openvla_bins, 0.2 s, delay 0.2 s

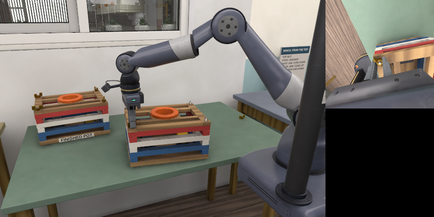R -113 54 920, 1 94 34, -29 -33 90, 17. Base. Camera 549, 0 -94 -34

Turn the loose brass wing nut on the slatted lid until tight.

128 128 128 128 129 128 79 128 128 128
